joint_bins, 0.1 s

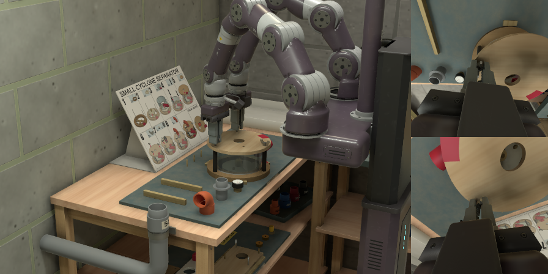R joints -3 28 29 99 0 23 -161, 429 -169 141, 1 0 -100, 28 96 0, 12. L joints -27 39 18 93 1 30 17, 431 -5 143, 0 0 -100, -17 -99 1, 13. Torso joints 799. Base. Camera -494 1801 876, 44 -83 -34, -88 -47 0

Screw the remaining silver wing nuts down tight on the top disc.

128 129 128 128 128 128 135 0 128 129 128 127 128 127 121 1 128 128 128 128
